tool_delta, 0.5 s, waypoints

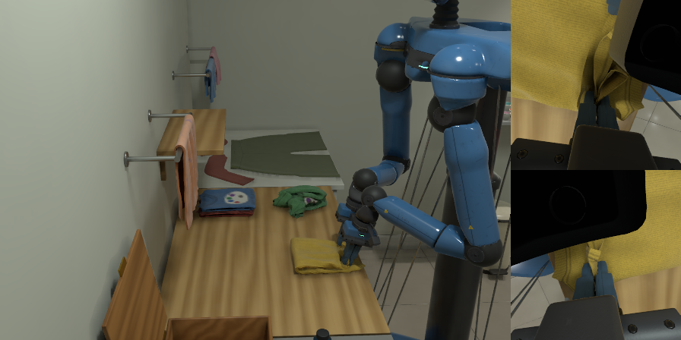R 279 872 1498, -28 96 -6, -96 -28 -1, 7. L 277 871 1383, -28 96 4, 96 28 5, 7. Base. Camera 901, 0 38 92, 100 1 0

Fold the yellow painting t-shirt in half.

R500493498527500500518 L500507498472500500518 B500500500
